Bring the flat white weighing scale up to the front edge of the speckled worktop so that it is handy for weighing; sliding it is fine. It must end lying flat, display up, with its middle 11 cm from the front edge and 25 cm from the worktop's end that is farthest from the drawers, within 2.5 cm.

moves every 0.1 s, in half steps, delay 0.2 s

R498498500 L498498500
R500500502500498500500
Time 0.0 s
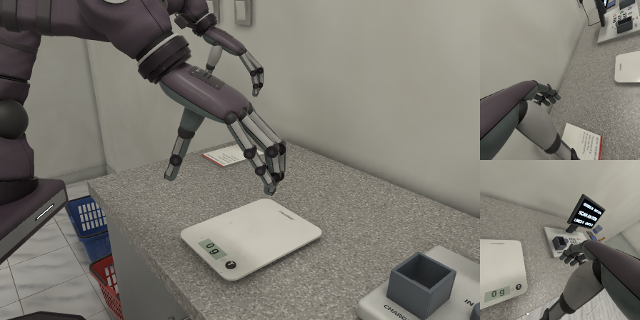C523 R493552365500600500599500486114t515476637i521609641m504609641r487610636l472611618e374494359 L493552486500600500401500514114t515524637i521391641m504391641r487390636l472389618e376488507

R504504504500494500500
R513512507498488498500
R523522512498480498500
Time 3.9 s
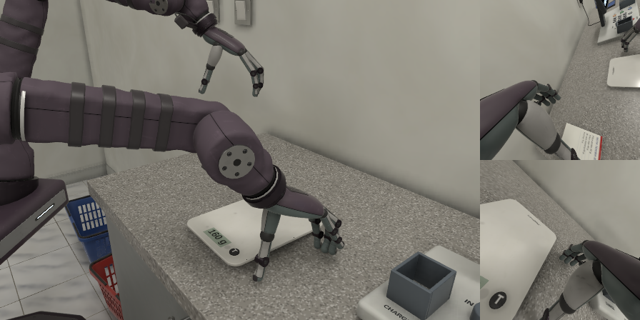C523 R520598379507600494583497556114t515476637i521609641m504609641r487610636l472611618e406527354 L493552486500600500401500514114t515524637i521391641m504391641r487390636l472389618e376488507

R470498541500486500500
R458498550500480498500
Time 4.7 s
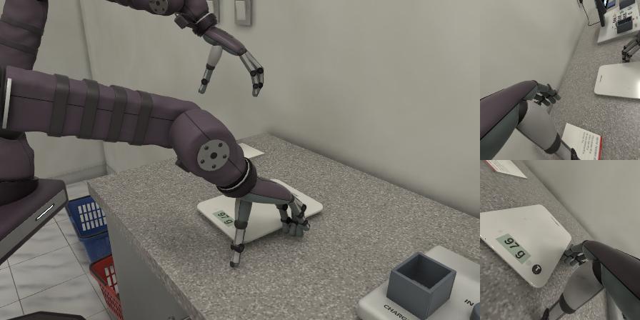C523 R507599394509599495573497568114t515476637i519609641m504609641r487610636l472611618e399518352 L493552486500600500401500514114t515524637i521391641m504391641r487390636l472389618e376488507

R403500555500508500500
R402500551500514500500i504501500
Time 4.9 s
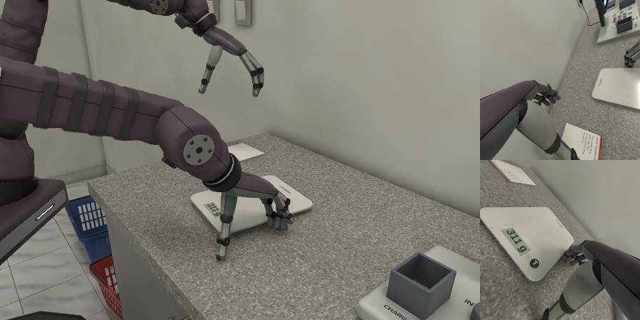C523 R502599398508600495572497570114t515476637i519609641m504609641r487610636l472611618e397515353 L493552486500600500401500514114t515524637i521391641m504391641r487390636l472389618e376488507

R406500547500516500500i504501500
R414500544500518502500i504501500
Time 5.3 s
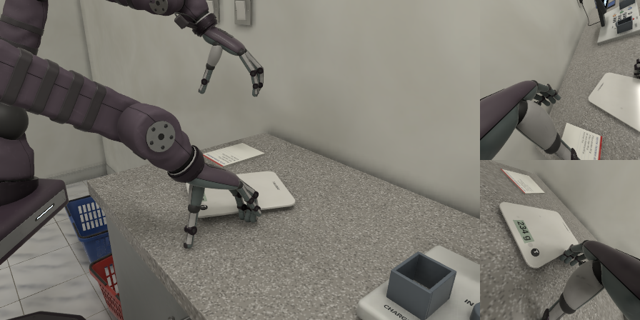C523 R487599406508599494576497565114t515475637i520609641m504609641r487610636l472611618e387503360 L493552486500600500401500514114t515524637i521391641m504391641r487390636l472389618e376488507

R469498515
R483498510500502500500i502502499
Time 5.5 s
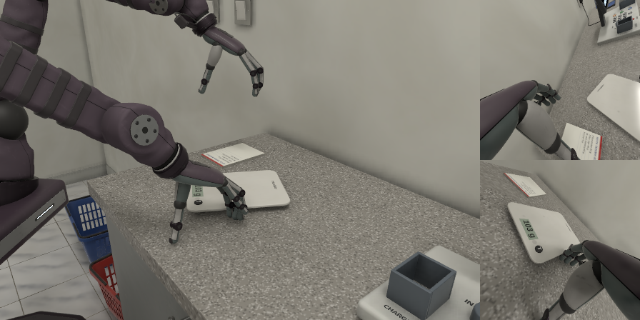C523 R481599409508600494579497561114t515475637i521609641m504609641r487610636l472611618e383497366 L493552486500600500401500514114t515524637i521391641m504391641r487390636l472389618e376488507

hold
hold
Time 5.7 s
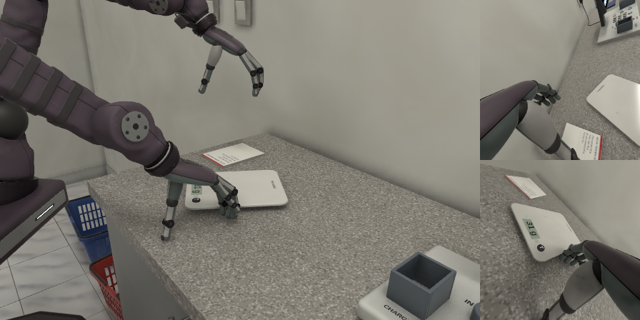C523 R478599410508600495581497559114t515475637i522609641m504609641r487610636l472611618e381495369 L493552486500600500401500514114t515524637i521391641m504391641r487390636l472389618e376488507

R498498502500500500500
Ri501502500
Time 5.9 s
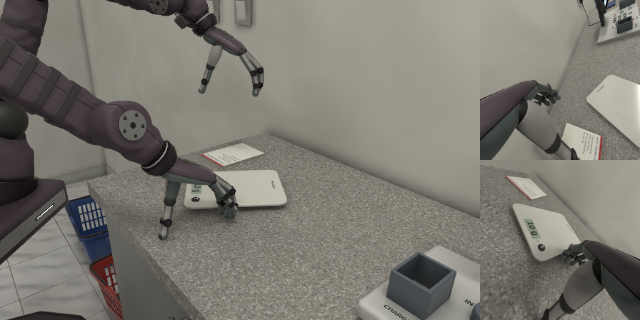C523 R478599410508600494581497558114t515475637i522609640m504609641r487610636l472611618e380494370 L493552486500600500401500514114t515524637i521391641m504391641r487390636l472389618e376488507

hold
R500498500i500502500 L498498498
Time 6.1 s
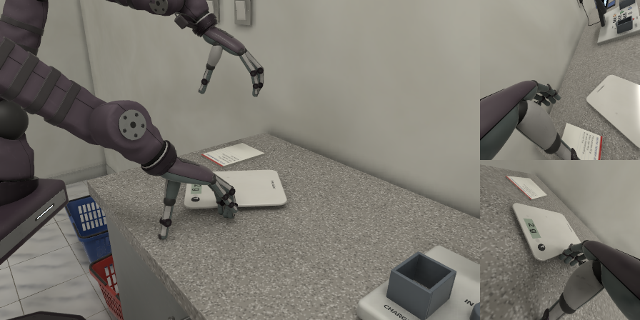C523 R478599410507600494581497558114t515475637i522609640m504609641r487610636l472611618e380494370 L493552486500600500401500514114t515524637i521391641m504391641r487390636l472389618e376488507

R503494494 L501502492498498500500
R509490487 L506510481498496502500
R514478479 L519520464494492505500
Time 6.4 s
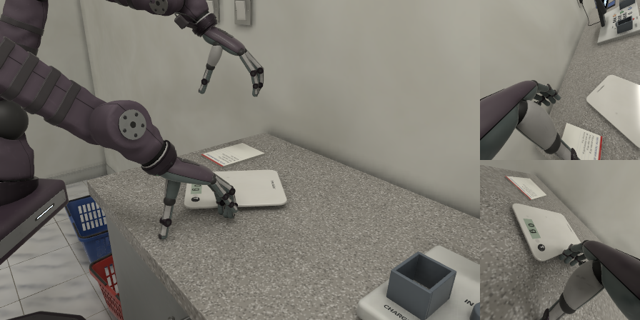C523 R478599411508600494581497558114t515475637i522609641m504609641r487610636l472611618e380495370 L493552486500600500401500514114t515524637i521391641m504391641r487390636l472389618e376488506

R519466470i499499500 L529532445493490507500
R523450462 L541546424489486509500
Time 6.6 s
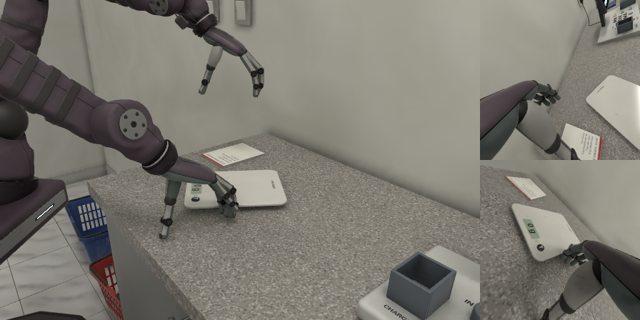C523 R478598410508600495581497558114t515475637i522611641m504609641r487610636l472611618e380495369 L494553485499600499401499513114t515524637i521391641m504391641r487390636l472389618e377488506

R522438454 L550558409487482511500
R515432442 L553562403485478511500
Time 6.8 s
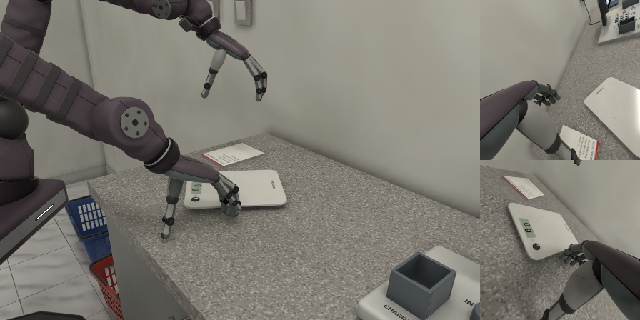C523 R480596408508600494581497558114t515476637i522611641m504609641r487610636l472611618e380496366 L496555481498600498401498510114t515524637i521391641m504391641r487390636l472389618e380489505

R504428433 L551564405483474514500
R493426420 L548570409485478511500
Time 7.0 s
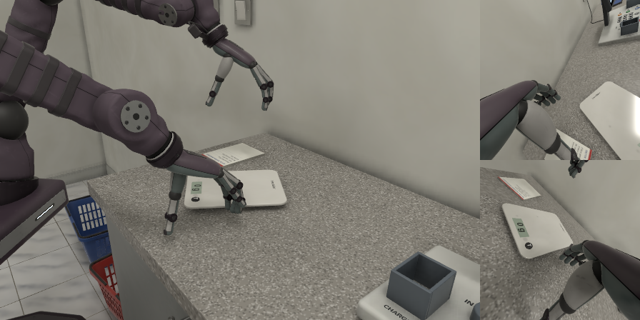C523 R482592405508600494581497558114t515476637i521610641m504609641r487610636l472611618e380496363 L499559474495600494400495506114t515524637i521391641m504391641r487390636l472389618e386490501

R483424409 L544576415487482509500
R479422400 L536582430490488505500
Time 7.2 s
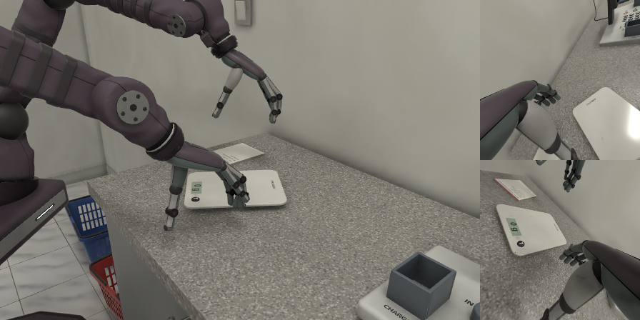C523 R483585398508600494581497558114t515476637i521610641m504609641r487610636l472611618e376496357 L505566465490599488401490498114t515524637i521391641m504391641r487390636l472389618e396494494

R476422398 L527580445494492503500
R477428408 L517566464
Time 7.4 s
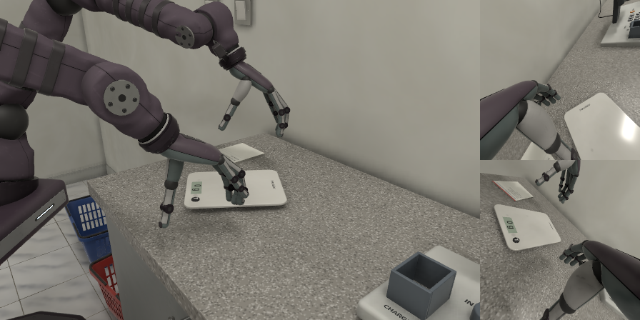C523 R482579391508600494581497558114t515476637i521610641m504609641r487610636l472611618e371495354 L508572458488598484401487494114t515524637i521391641m504391641r487390636l472389618e401498490

R481438421 L510548477498496500500
R484454441 L505528487498498500500
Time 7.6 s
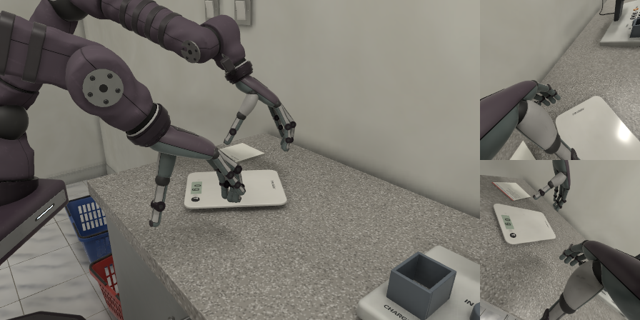C523 R480575385508600494581497558114t515476637i521610641m504609641r487610636l472611618e369495352 L510577454488598483401486492114t515524637i521391641m504391641r487390636l472389618e403499489

R488468461
R494480478
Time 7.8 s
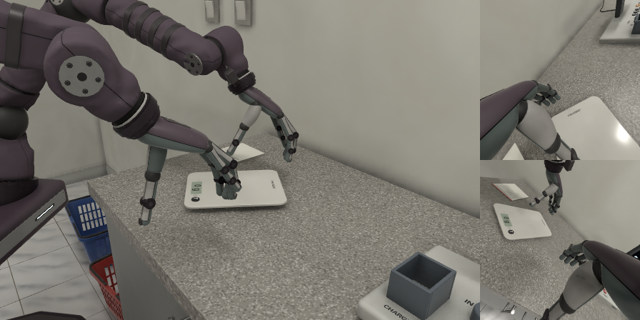C523 R479569378508600495581497558114t515476637i521610641m504609641r487610636l472611618e366494351 L511582452488598482401486491114t515524637i521391641m504391640r487390636l472389618e405500487

hold
hold
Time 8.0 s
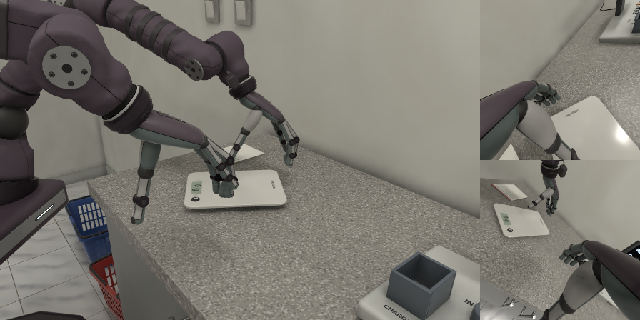C523 R478566373508600495581497558114t515476637i521610641m504609641r487610636l472611618e364494350 L512583451488598482401486491114t515524637i521391641m504391641r487390636l472389618e406501486

hold
hold
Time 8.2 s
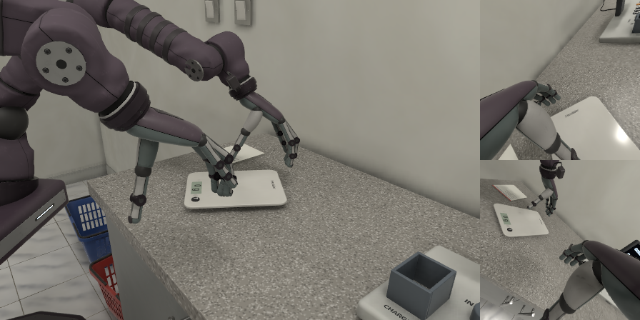C523 R478565373508600495581497558114t515476637i521610641m504609641r487610636l472611618e364494350 L512583451488598482401486491114t515524637i521391641m504391641r487390636l472389618e406501486

R498498500
hold
L496496502
hold
L496496502
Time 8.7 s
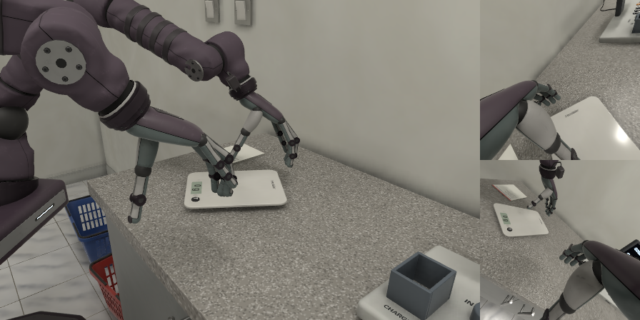C523 R478565372507600494581497558114t515476637i521610641m504609641r487610636l472611618e364494350 L512583451488598481401486491114t515524637i521391641m504391641r487390636l472389618e406501486

hold
hold
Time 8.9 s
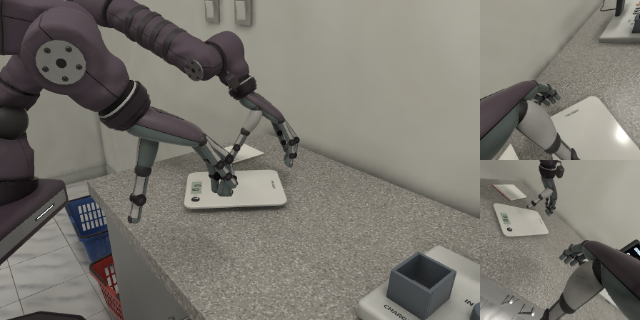C523 R478565372507600494581497558114t515476637i521610641m504609641r487610636l472611618e364494350 L512583451488598481401486491114t515524637i521391641m504391641r487390636l472389618e406501487

L498506502
L498518502
L497536506
L497550508
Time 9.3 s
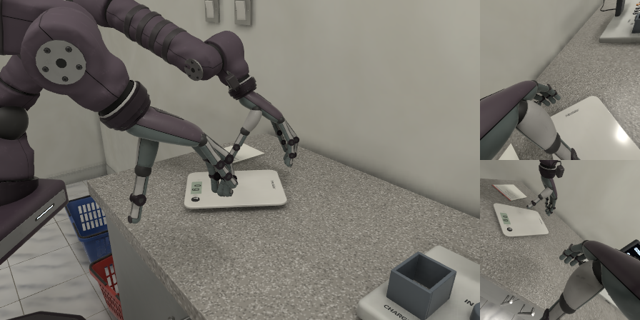C523 R478565372507600494581497558114t515476637i521610641m504609641r487610636l472611618e364494350 L511583451488598481401486491114t515524637i521391641m504391641r487390636l472389618e406501487

L495556509
L493552507
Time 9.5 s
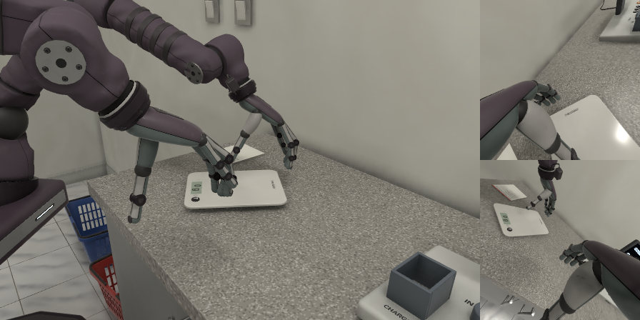C523 R478565372507600494581497558114t515476637i521610641m504609641r487610636l472611618e364494350 L511586451488597481401486491114t515524637i521391641m504391641r487390636l472389618e406501486

L486538505
L478522504
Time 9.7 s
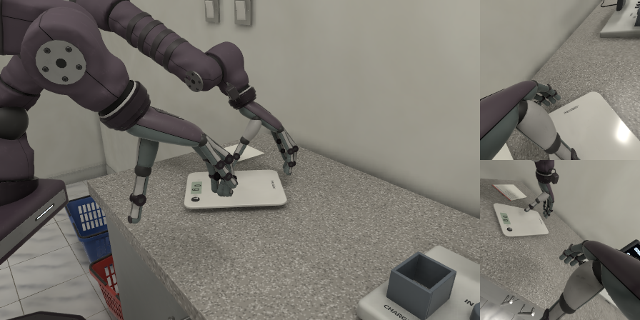C523 R478565372507600494581497558114t515476637i521610641m504609641r487610636l472611618e364494350 L511591452488597481401486491114t515524637i521391641m504391641r487390636l472389618e407502486

L472510501500496500500
L466502499500494500500
